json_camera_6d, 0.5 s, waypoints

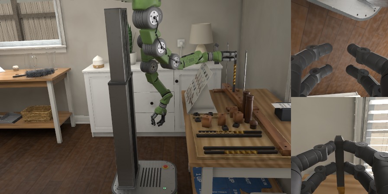R 609 -283 1777, 100 -4 -5, -4 32 -95, 6, tips 18 -11 145, 18 11 146, -18 11 146, -18 -11 145. L 86 211 2074, -31 90 31, -92 -20 -33, 20, tips 18 18 146, 18 -18 146, -18 -18 146, -18 18 146. Base. Camera 1402, -5 -95 -31
{"right": {"position": [0.609, -0.283, 1.777], "rotation": [-0.053, -0.945, -0.322, -0.036, 0.324, -0.945], "gripper": 0.006, "thumb": [0.018, -0.011, 0.145], "index": [0.018, 0.011, 0.146], "middle": [-0.018, 0.011, 0.146], "ring": [-0.018, -0.011, 0.145]}, "left": {"position": [0.086, 0.211, 2.074], "rotation": [0.229, 0.389, -0.892, -0.924, -0.202, -0.325], "gripper": 0.020, "thumb": [0.018, 0.018, 0.146], "index": [0.018, -0.018, 0.146], "middle": [-0.018, -0.018, 0.146], "ring": [-0.018, 0.018, 0.146]}, "base": [0.000, 0.000, 0.000]}

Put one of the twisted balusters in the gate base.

{"right": {"position": [0.608, -0.281, 1.777], "rotation": [-0.051, -0.945, -0.324, -0.035, 0.326, -0.945], "gripper": 0.012, "thumb": [0.018, -0.015, 0.145], "index": [0.018, 0.014, 0.145], "middle": [-0.018, 0.015, 0.145], "ring": [-0.018, -0.014, 0.145]}, "left": {"position": [0.086, 0.211, 2.074], "rotation": [0.229, 0.390, -0.892, -0.924, -0.202, -0.326], "gripper": 0.020, "thumb": [0.018, 0.018, 0.146], "index": [0.018, -0.018, 0.146], "middle": [-0.018, -0.019, 0.147], "ring": [-0.018, 0.019, 0.147]}, "base": [0.000, 0.000, 0.000]}
